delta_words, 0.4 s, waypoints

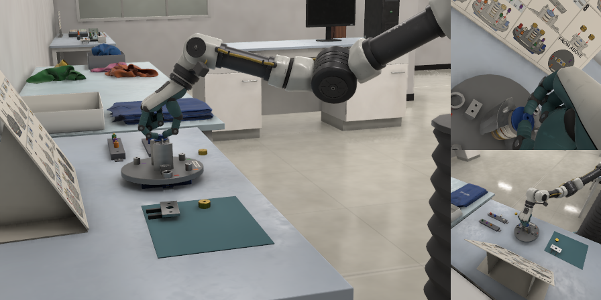R -158 313 1326, 0 100 0, -97 0 -24, 1, tips 18 35 106, 18 58 108, 7 45 63, -10 43 56, -22 42 51. Base. Camera 407, -1 25 97, 100 2 0

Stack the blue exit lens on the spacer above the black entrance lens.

R down 4 near 1 tipaway 0 close 1t500507497i501493496m500500500r500500500l501499501
